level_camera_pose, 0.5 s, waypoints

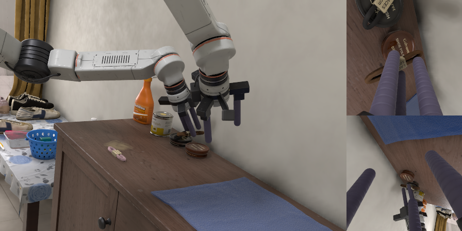R 155 307 1030, 24 84 49, -37 54 -75, 86. L 125 417 1303, 46 85 26, 74 -53 42, 25. Camera 1304, 4 28 96, 99 -15 0
R539577507524584549463554425086 L531604576546585526574447542025

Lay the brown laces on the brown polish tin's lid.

L539613580547584527573446542021
